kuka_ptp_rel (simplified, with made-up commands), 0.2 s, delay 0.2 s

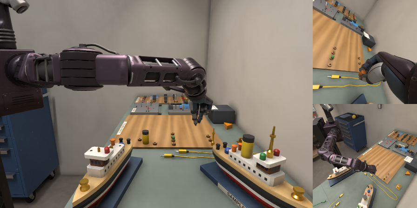R joints 65 99 -71 71 121 -53 -40, 376 -597 141, 5 3 -100, 100 5 6, 3, tips 11 30 105, 20 47 106, 5 45 104, -9 35 49, -18 35 44. Torso joints 652. Base. Camera -177 -844 357, 77 58 -26, 60 -80 -1

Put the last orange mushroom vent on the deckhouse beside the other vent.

PTP_REL {A1 1.61, A2 5.50, A3 -2.12, A4 2.82, A5 3.42, A6 -2.97, A7 -6.13}
GRIP(0.0)
